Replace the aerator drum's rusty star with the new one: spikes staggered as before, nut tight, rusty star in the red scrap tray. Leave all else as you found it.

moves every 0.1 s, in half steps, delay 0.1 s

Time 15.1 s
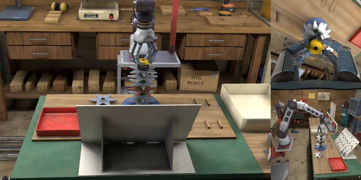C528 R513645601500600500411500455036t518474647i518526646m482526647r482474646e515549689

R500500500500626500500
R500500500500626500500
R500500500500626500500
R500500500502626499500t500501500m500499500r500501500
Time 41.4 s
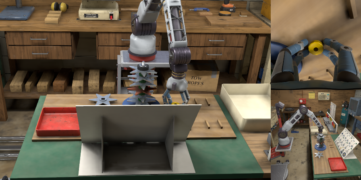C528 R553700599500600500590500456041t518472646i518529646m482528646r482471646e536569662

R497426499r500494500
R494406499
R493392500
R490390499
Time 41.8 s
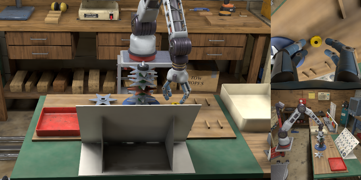C528 R552684599500600499590500456052t518465646i518534646m482534646r482466646e533561671

R490388499
R488390501
R479392502
R467396501
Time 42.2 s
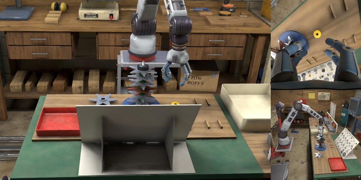C528 R550664599500600500590500455053t518465646i518534646m482535646r482466646e530555679

R447406500
R429420502
R413436503
R403452502
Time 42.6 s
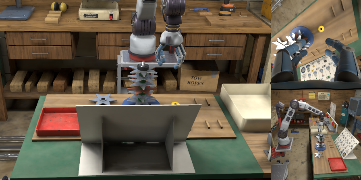C528 R540644600500600500590500455053t518465646i518534646m482535646r482466646e525550687

R396476502
R398498503
R423528503
R453546502
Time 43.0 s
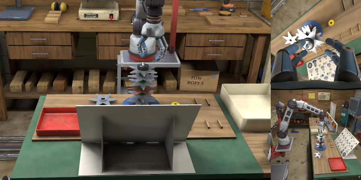C528 R519638600500600500589500455053t518465646i518534646m482535646r482466646e517548690

R478554500
R491548501
R498532501
R500518500
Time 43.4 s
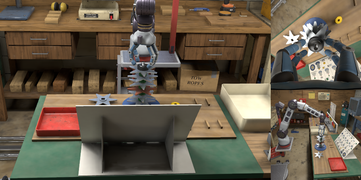C528 R513648600500600500590500455053t518465646i518534646m482535646r482465646e515549688

R502508499
hold
hold
Rt500501500i500499500m500499500r500502500
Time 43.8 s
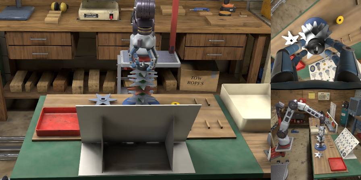C528 R513650600500600500590500455053t518465646i518534646m482535646r482466646e515550687

Rt500504500i500495500m500495500r500505500
Rt500508500
R500502500t500504500m500495500r500505500
Rt500504500i500496500m500495500r500505500
Rt500503500i500496500m500495500
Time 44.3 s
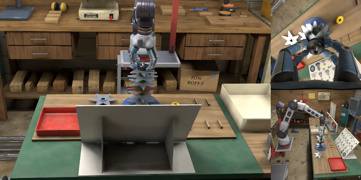C528 R513651600500600500590500455043t518471646i518530646m482530646r482471646e515550687

Rt500507499i500491498m500491498r500509498
Rt500516496i500477493m500478493r500523493
Rt500523492i500468487m500468487r500532487
Rt500519493i500474490m500474490r500527489
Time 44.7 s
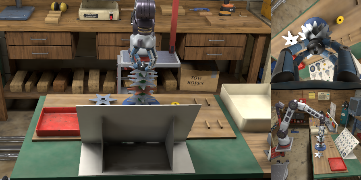C528 R513651600500600500590500455034t518475646i518525645m482525646r482476646e515550687

Rt500514495i500481494m500480493r500520493
Rt500509497i500487497m500486496r500514496
Rt499506498i500491498m500490497r500509497
Rt499505498i500493498m500493498r500507498
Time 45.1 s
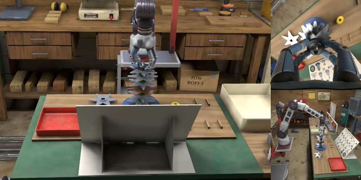C528 R513651600500600500590500455033t519475646i518525646m482525646r482476646e515550687

Rt499504499i500495499m500494499r500505499
R500496500t500505498i500494498m500493498r500506498
R500482500t500508498i500491497m500490497r500509497
R500462500i500490497m500489497r500511497
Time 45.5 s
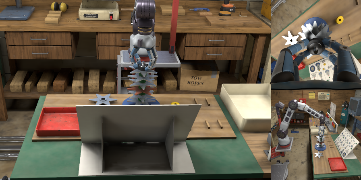C528 R513650600500600500590500455035t519474646i518525646m482525646r482475646e515550687

R504438502t499509497i500487496m500487496r500513496
R509426506
R529444519500506500500
R554478531500512500500
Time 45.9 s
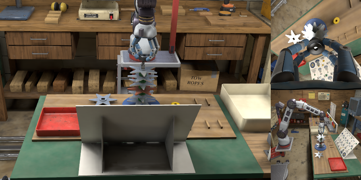C528 R514638601500600500589500455034t519475645i518525646m482525646r482475645e516548691

R577512543502516499500t500510497i501486496m501486496r501514496
R584534550502518499500
R583554548500518500500r501515496
R575568544500516500500i501486496m501486496
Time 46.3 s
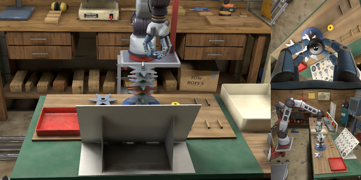C528 R530641610500600500583500445034t519475645i518525646m482525646r482475645e520545697

R556586533502512499500i501486496m501486496r501514496
R537598523501510497500
R526608517499508498500
R523608516i501487496m501487496r501513496
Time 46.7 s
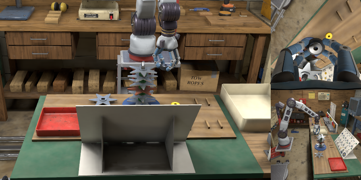C528 R540660616500600500578500438034t519475645i518525646m482525646r482475646e524546696

R522610514500504500500
R523608513500506500500
R522608514
R519602514500504500500
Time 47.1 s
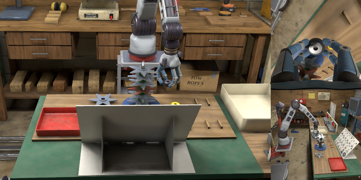C528 R545682619500600500576500435034t519475645i518525646m482525646r482475646e529552685

R513584508
R508562504t499509498i501487497m501487497r501513497
R504536502i501487497m501487497r501513497
R501520502i501487497m501487497r501513497
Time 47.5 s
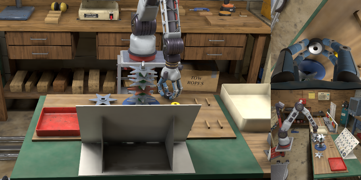C528 R548699621499600501575501434034t519475646i518525646m482525646r482475646e533559674

R500508500t499508498i501488497m501488497r501512497
Rt499506499i501491498m501491498r501509498
Rt500502499i500497499m500497499r500503499
Rt501500500i500501500m500501500r500500499
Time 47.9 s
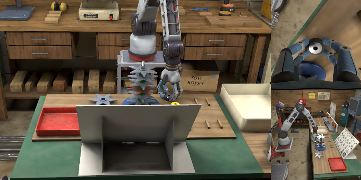C528 R548700621500600500575500434035t519474646i518525646m482525646r482475646e534560672

Rt500499500r500499500
hold
Rt499499500i500501500m500501500r500499500
Rt500497500i500502500m500503500r500498500
